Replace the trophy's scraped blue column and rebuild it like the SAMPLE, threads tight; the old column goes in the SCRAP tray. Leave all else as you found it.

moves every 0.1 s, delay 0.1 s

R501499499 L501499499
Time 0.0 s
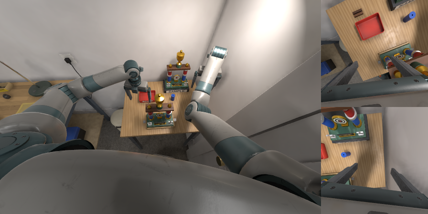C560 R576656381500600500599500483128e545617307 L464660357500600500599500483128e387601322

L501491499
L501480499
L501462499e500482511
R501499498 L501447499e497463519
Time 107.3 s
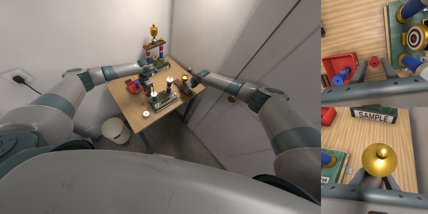C560 R546681406469585543581500558057e610594309 L473680385500600500558500418053e405593336

hold
L500499498500500500460
L500499499500500500460
L500499499500500500460
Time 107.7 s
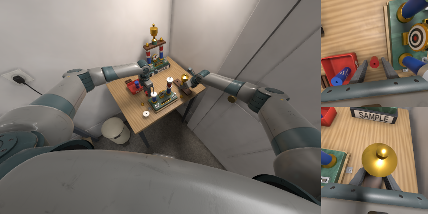C560 R546681406469585543581500558057e610594309 L473680385500600500558500418038e405593336

L500499499500500500490
L500499499500500500490
L500499499500500500490
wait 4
L500493499
L501485498
L503469495501502500500
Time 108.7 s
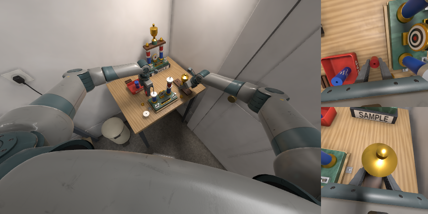C560 R546681406469585543581500558057e610594309 L473679385500600500558500418032e405593336

L506456491500504500500
L509444487500507500500
L510440483499509500500e496473509
L512437482500510500500e497470510
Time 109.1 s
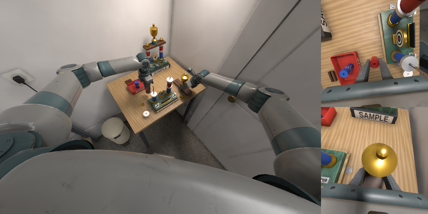C560 R546681406469585543581500558057e610594309 L475662382500600500552500415032e402586338

L512437481500510500500e500468511
L512437481499510500500e502471510
L512437481499511500500e505471510
L513437481499511500500
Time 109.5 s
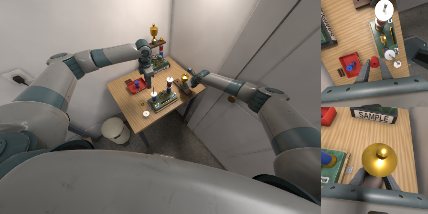C560 R546681406469585543581500558057e610594309 L479644377500600501543501410032e401577341

L513440480499510500500
L516450477499509500500
L517463475500509500500
L517484475500507501500
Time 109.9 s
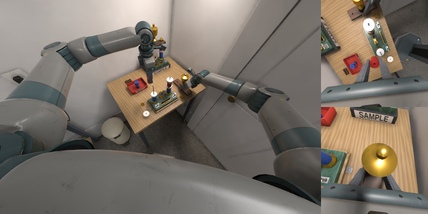C560 R546681406469585543581500558057e610594309 L484625370500600500532500405032e403568344

L514500479500505500500
L509510486
L504510493
L501507497
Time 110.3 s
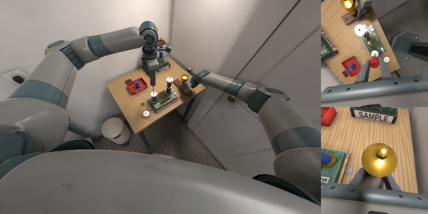C560 R546681406469585543581500558057e610594309 L488625364500600500527500404032e406568345

hold
hold
hold
L499502498
L499505498500499500500
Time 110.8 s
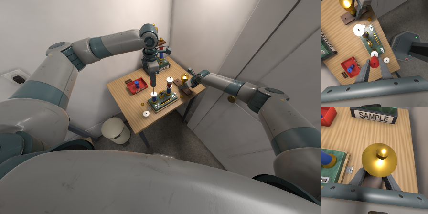C560 R546681406469585543581500558057e610594309 L488626364500600500527500404032e406569345

L499509498500493500500
L499511499500483500500
L500510499500466500500
L500506499500454500500
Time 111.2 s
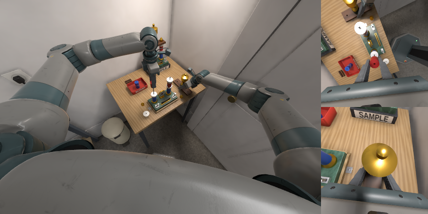C560 R546681406469585543581500558057e610594309 L488629364500600500538500407032e406571344

L500502499500461500500
hold
hold
hold
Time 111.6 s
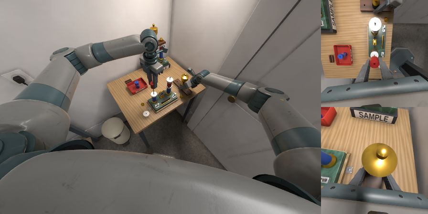C560 R546681406469585543581500558057e610594309 L488630364500600500571500429032e406574344

hold
L500511498500503500500e502503500
L500525498500507500500
L500540498500512500500
L500545499500514500500
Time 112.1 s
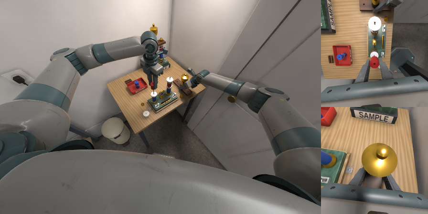C560 R546681406469585543581500558057e610594309 L488635364500600500567500426032e406576343

L500539499501511500500
L500527499501507500500
L500513499
L500504499500501500521
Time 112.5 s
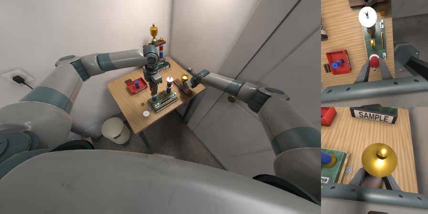C560 R546681406469585543581500558057e610594309 L488647364500600500558500419032e406581341

hold
hold
hold
hold
hold
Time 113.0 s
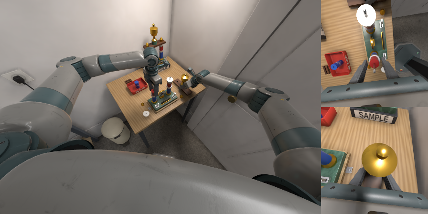C560 R546681406469585543581500558057e610594309 L488648364500600500558500418053e406582341

L500486499
L499473497
L495468491
L490476481500500500512
L483497471
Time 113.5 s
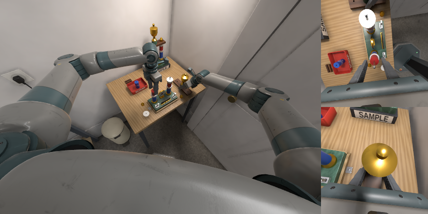C560 R546681406469585543581500558057e610594309 L488642363500600500558500418053e405579342

L480517464
L478537461500500500500e477519483
L479549462
L479556463
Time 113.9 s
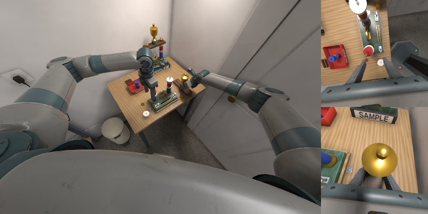C560 R546681406469585543581500558057e610594309 L482645353500600500558500418065e398581338

L481557465
L484554470
L488547477
L492533486
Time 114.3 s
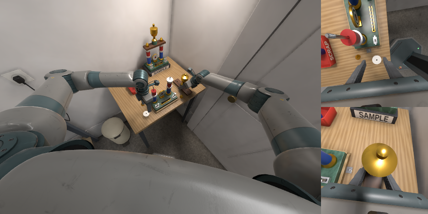C560 R546681406469585543581500558057e610594309 L475664341500600500558500418065e391591331

L497518493
L499507497
hold
hold
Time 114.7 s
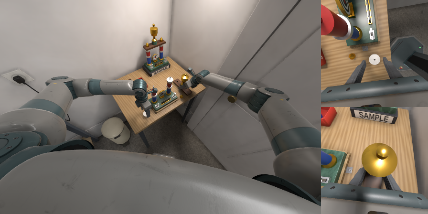C560 R546681406469585543581500558057e610594309 L473674338500600500558500418065e390596327

hold
L501506499
L501513500
L501518500
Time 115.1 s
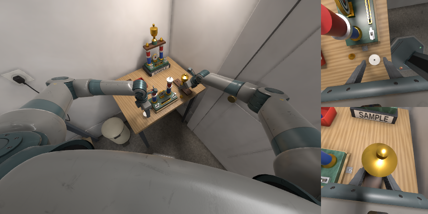C560 R546681406469585543581500558057e610594309 L473676338500600500558500418065e390597327

L501518500
L501512499
hold
hold
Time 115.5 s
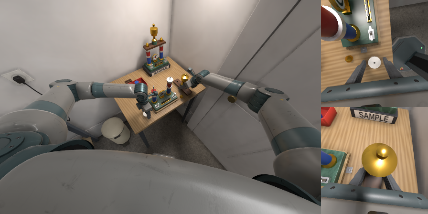C560 R546681406469585543581500558057e610594309 L474680338500600500558500418065e391599326

hold
L499499499500500500460
L499499499500500500460
L500499499500500500460
L500499499500500500490
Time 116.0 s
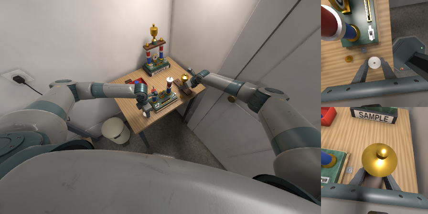C560 R546681406469585543581500558057e610594309 L473681338500600500558500418045e391599326

L500499499500500500490
L500499499500500500490
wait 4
L500493499
L501485500
L503470504500502500500
L506456508500504500500e504477515
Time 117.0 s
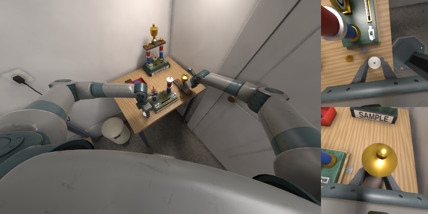C560 R546681406469585543581500558057e610594309 L473679338500600500558500418045e390598326

L508444513500507500500e507470520
L511439516500509500500e510466522
L512437519500510500500
L512437520500510500500
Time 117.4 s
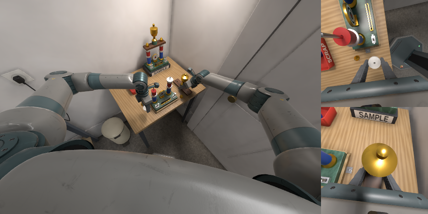C560 R546681406469585543581500558057e610594309 L476662343500600500552500415045e392589332

L512437520500510500500
L512437519500510501500
L512437519500510501500
L513439520500510500500
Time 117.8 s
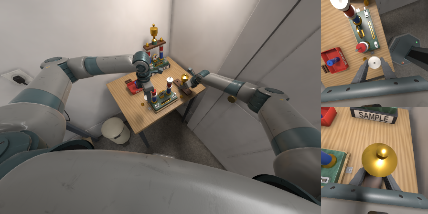C560 R546681406469585543581500558057e610594309 L480641350500600500542500409045e396578338

L515449525500510500500
L517464528500509500500
L516485527500507500500
L513501522501505500500
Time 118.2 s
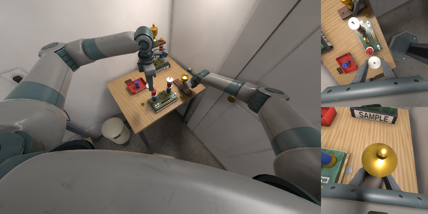C560 R546681406469585543581500558057e610594309 L484624358500600500531500405045e402568344

L508510513
L503510505
hold
L500502498
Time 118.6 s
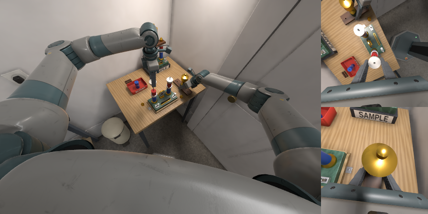C560 R546681406469585543581500558057e610594309 L488625364500600500526500404045e406568345

hold
hold
L500499499
hold
L500501499
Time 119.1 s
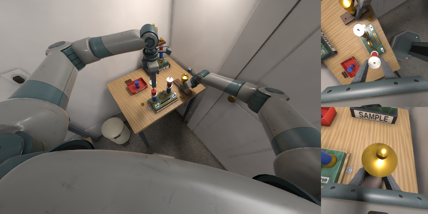C560 R546681406469585543581500558057e610594309 L488626364500600500526500404045e406568345

L500504499
L499508499500496500500
L499511499500488500500
L499511499500474500500e501507499
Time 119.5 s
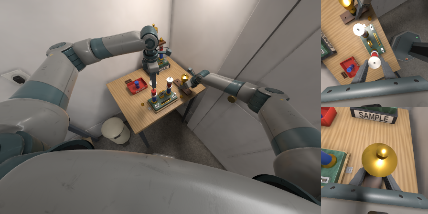C560 R546681406469585543581500558057e610594309 L488628364500600500529500404045e406569345

L500508499500458500500e501507499
L500504498500456500500
L500502498500469500500
hold
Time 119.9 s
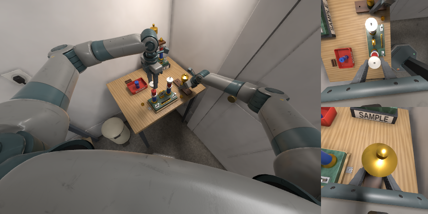C560 R546681406469585543581500558057e610594309 L488630364500600500569500427045e406572344

hold
hold
hold
hold
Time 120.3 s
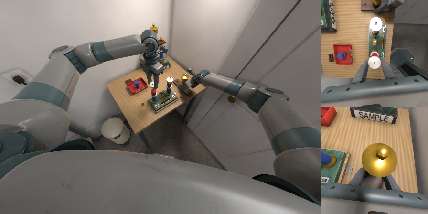C560 R546681406469585543581500558057e610594309 L488631364500600500571500430045e406572344

hold
L500511499500508500500
L500522499500515500500
L500528499500516500500
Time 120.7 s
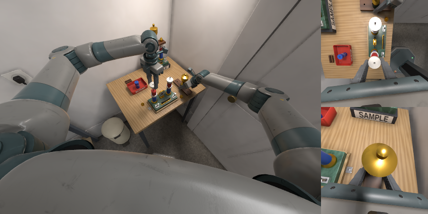C560 R546681406469585543581500558057e610594309 L488634364499600499566500425045e406574344

L500523499501511500500
L500513499501506500500
L500505499501502500521
hold
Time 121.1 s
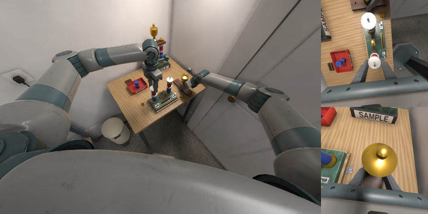C560 R546681406469585543581500558057e610594309 L488640364499600500558501418053e406576343

hold
hold
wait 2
R500491499 L500490498
R499483498 L499480498
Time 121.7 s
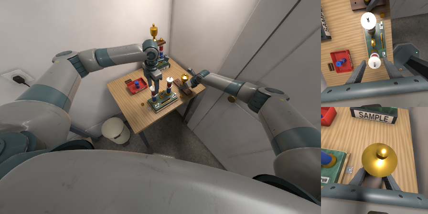C560 R546681406469585543581500558057e610594309 L488640364499600500558501419066e406576343

R496470497500496500500 L493475498
R492462493500490500500 L484479497500500500481
R488457490500484500500 L469490495
R485455488500479500500 L458502493
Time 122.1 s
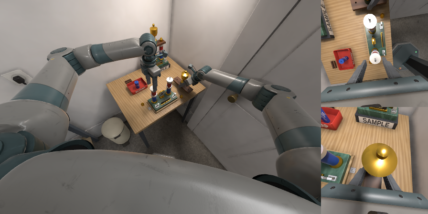C560 R545672405466585541577500563057e612590309 L485633364499600500558501419047e404573343

R482455487500477500500e502478509 L458521494
R482454487500476500500e500478509 L465538495
R482455487500475500500e497480510 L475551496
R484455487500475501500e495482510 L481558497500500500500
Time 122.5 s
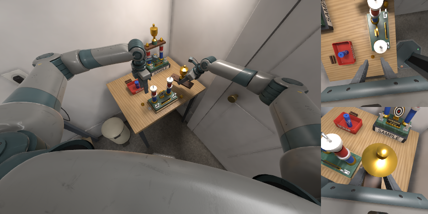C560 R539657401457585531558500582057e615583311 L472641362500600500558500419047e392575337

R484455487500475501500 L484560496
R484455486500476501500 L485560497
R483455486500476500500 L487554497e495522488
R483456485500476500500 L490547497e498518491
